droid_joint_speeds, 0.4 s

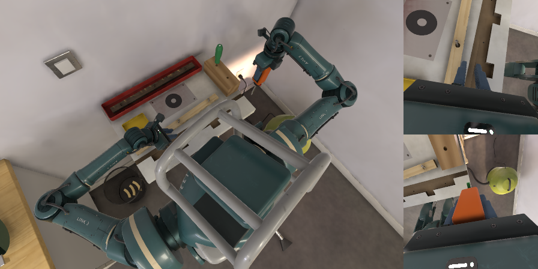R joints 125 94 -98 117 -79 114 26, 306 -440 199, 0 0 -100, -2 -100 0, 42. L joints 75 37 -88 120 -99 50 -8, 359 -29 45, 1 -64 -77, -100 -1 0, 20. Torso joints 407. Base. Camera 43 95 884, 27 -25 -93, -60 -80 4

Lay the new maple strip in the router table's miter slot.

[0.00, 0.00, 0.00, 0.00, 0.00, 0.00, 0.00, 0.71, 0.02, 0.11, 0.08, -0.21, 0.28, 0.05, -0.34, 0.65, 0.000, 0.000, 0.000, 0.000]
